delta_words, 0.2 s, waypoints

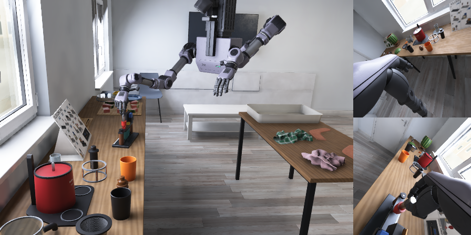R -321 536 1909, -1 100 -5, -13 -5 -99, 11, tips 15 33 123, 22 59 125, 5 59 125, -12 43 56, -28 40 51. L 260 337 1687, 0 100 0, 62 0 78, 96, tips 15 12 123, 26 -105 124, 5 -106 125, -16 -106 122, -40 -102 103. Base. Camera 743, 1 28 96, 100 -3 0

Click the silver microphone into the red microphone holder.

R right 2 up 3 tipaway 1 close 11t507544474i498476488m500477486r500499501l500499500 L right 1 down 1 away 1 tipaway 0 B500500500
